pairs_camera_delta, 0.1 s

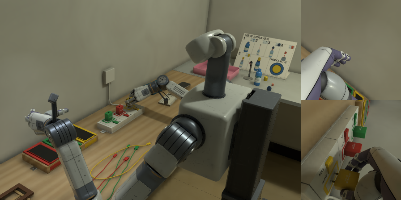R -116 9 1841, -72 30 63, -54 33 -78, 34, tips 14 21 124, 24 69 125, 6 70 125, -10 43 55, -22 42 51. L -358 42 1131, 4 -24 97, 100 -6 -6, 96, tips 15 12 123, 21 -106 124, 4 -106 125, -13 -107 122, -28 -104 102. Base. Camera 894, 5 -90 -44

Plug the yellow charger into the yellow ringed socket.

R: position x=+0 y=+14 z=+7 rotation rx=-2.7 ry=-0.7 rz=+1.2 grip=-15 thumb thumb_x=+4 thumb_y=+31 thumb_z=-10 index index_x=-2 index_y=-17 index_z=-5 middle middle_x=+0 middle_y=-14 middle_z=-6 ring ring_x=+0 ring_y=-1 ring_z=+0 little little_x=+1 little_y=-1 little_z=+1 | L: position x=+0 y=+0 z=+0 | base forward=+0 left=+0 turn_left=+0.0
